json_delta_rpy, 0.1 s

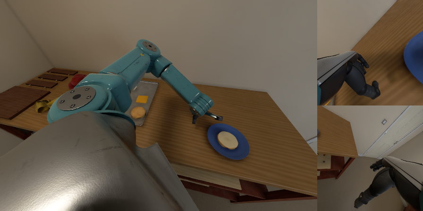R 414 -388 261, 0 0 -100, 100 0 0, 96, tips 15 -12 123, 21 106 124, 4 106 125. L 464 286 58, -1 -1 -100, -73 -68 1, 30, tips 16 -15 111, 16 -76 108, 6 -44 74. Base. Head 59 46. Camera 98 69 540, 36 60 -72, 86 -52 0

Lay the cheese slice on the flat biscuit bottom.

{"left": {"position": {"x": -9.3, "y": 23.4, "z": 0.6}, "rotation": {"roll": -0.1, "pitch": 0.2, "yaw": 0.6}, "grip": 0.28, "thumb": {"thumb_x": -0.8, "thumb_y": 6.6, "thumb_z": 7.5}, "index": {"index_x": 1.1, "index_y": 2.0, "index_z": -0.9}}}
